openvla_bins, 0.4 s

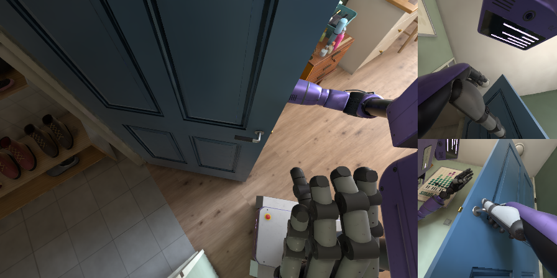R 173 -62 1026, -43 90 -3, -40 -21 -89, 0, tips 112 168 139, 40 140 183, 8 146 195, -23 137 185, -56 120 159. L 193 72 358, -9 -99 14, 5 13 99, 168, tips 26 19 216, 37 -183 218, 7 -183 219, -22 -184 213, -49 -181 180. Camera 1867, -5 -41 -91

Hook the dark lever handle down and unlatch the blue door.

133 101 139 124 123 119 0 128 128 128 128 128 128 128 129 128 128 128 128 128 128 128 128 128 128 128 128 128 255 128 128 128 128 128 128 128 128 128 128 128 128 128 128 128
